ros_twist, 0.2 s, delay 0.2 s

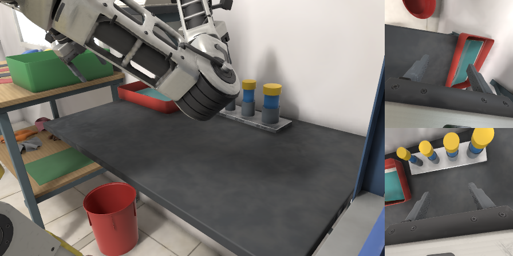R 474 -312 168, 36 -13 -92, -32 -95 0, 80. L 497 124 137, 45 -16 -88, 83 -29 47, 80. Base. Camera -212 -583 335, 82 41 -41, 43 -90 -4

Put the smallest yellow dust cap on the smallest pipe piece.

right_twist: {linear: {x: -0.001, y: -0.002, z: 0.002}, angular: {x: 0.00, y: 0.00, z: 0.00}}
right_gripper: {position: 0.080}
left_twist: {linear: {x: -0.002, y: -0.002, z: 0.000}, angular: {x: 0.00, y: 0.00, z: 0.00}}
left_gripper: {position: 0.080}
cmd_vel: {linear: {x: 0.000, y: 0.000}, angular: {z: 0.00}}
